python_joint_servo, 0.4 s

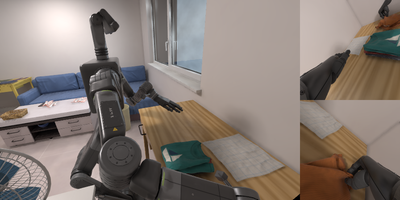R joints 12 70 -22 63 95 -38 -31, 423 -626 808, 0 0 -100, 100 1 0, 2, tips 15 34 125, 21 52 126, 4 50 126, -12 48 122, -28 49 109. L joints 21 18 -54 133 5 -87 32, 328 -20 915, 15 -9 -98, -83 53 -18, 28, tips 56 -104 74, 26 -140 101, 4 -153 102, -17 -145 97, -40 -123 85. Torso joints 337. Base. Camera 97 -788 1362, 15 91 -39, 98 -20 -7
right.servo_j([0.207, 1.216, -0.392, 1.096, 1.662, -0.668, -0.535])
right.gripper.move(0.002)
right.move_thumb(0.015, 0.034, 0.125)
right.move_index(0.021, 0.052, 0.126)
right.move_middle(0.004, 0.050, 0.126)
right.move_ring(-0.012, 0.048, 0.122)
right.move_little(-0.028, 0.049, 0.109)
left.servo_j([0.368, 0.311, -0.946, 2.322, 0.090, -1.520, 0.554])
left.gripper.move(0.028)
left.move_thumb(0.056, -0.104, 0.074)
left.move_index(0.026, -0.140, 0.101)
left.move_middle(0.004, -0.153, 0.102)
left.move_ring(-0.017, -0.145, 0.097)
left.move_little(-0.040, -0.123, 0.085)
torso.move(0.337)
base.move(0.000, 0.000, 0.000)

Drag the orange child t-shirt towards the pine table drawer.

right.servo_j([0.196, 1.227, -0.388, 1.111, 1.665, -0.661, -0.526])
right.gripper.move(0.000)
right.move_thumb(0.019, 0.070, 0.109)
right.move_index(0.019, 0.033, 0.117)
right.move_middle(0.005, 0.042, 0.120)
right.move_ring(-0.012, 0.047, 0.122)
left.move_index(0.027, -0.142, 0.098)
left.move_little(-0.041, -0.125, 0.084)
